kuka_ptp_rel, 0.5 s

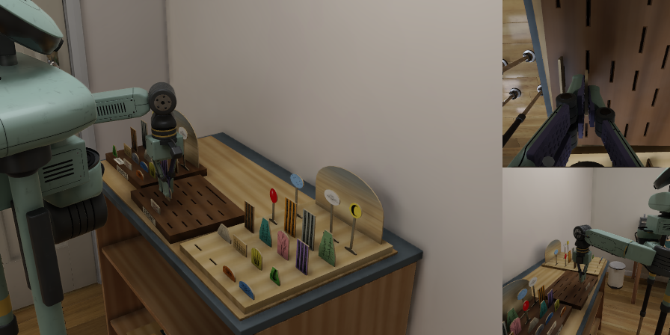R joints -89 98 78 121 77 96 69, 582 189 92, -1 0 -100, 98 -21 -1, 3. Torso joints 618. Base. Camera -196 -957 784, 62 66 -42, 73 -68 1

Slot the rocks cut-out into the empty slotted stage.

PTP_REL {A1 -1.00, A2 -1.59, A3 1.98, A4 -1.95, A5 2.36, A6 -0.96, A7 3.91}
GRIP(0.0)
